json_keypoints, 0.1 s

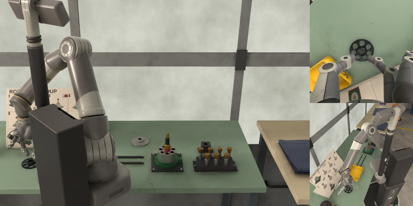R -2 476 53, 1 -1 -100, -20 98 -1, 33, tips 0 -29 176, 30 122 159, 0 27 178, -30 125 157. Camera -634 -1078 1088, 61 66 -44, 74 -67 1
{"arm": {"points": [-2.9, 477.1, 173.3, 3.2, 450.1, 53.6, -7.5, 501.8, 53.0], "thumb": [0.0, -29.3, 175.6], "index": [30.3, 122.2, 159.2], "middle": [0.0, 26.8, 177.9], "ring": [-30.3, 125.0, 156.5]}}

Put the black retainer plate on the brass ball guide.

{"arm": {"points": [-3.4, 478.2, 172.5, 2.4, 452.0, 52.6, -8.3, 503.6, 52.4], "thumb": [0.0, -29.2, 175.6], "index": [30.3, 125.8, 155.7], "middle": [0.0, 26.8, 177.8], "ring": [-30.3, 125.6, 155.8]}}
